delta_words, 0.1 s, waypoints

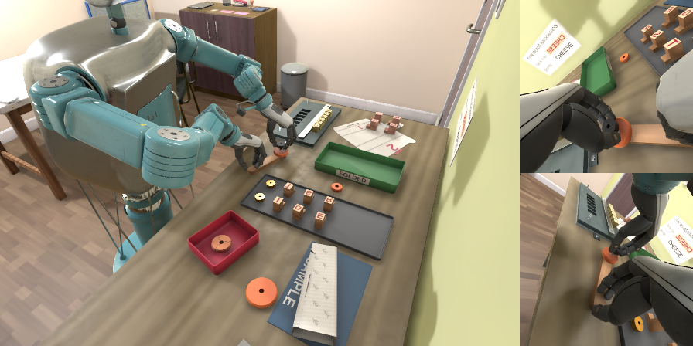R -48 593 776, 1 100 0, 90 -1 44, 19, tips 15 30 124, 25 65 125, 6 64 125. L 51 569 854, 0 100 0, -97 0 24, 19, tips 15 -30 124, 24 -63 125, 6 -64 125. Base. Camera 623, -2 63 78, 100 3 0

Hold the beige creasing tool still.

R left 2 down 6 tipleft 1 open 4t500499500i500506501m500502501 L down 4 tipaway 0 close 14t501481494i499509498m499511496 B500499500
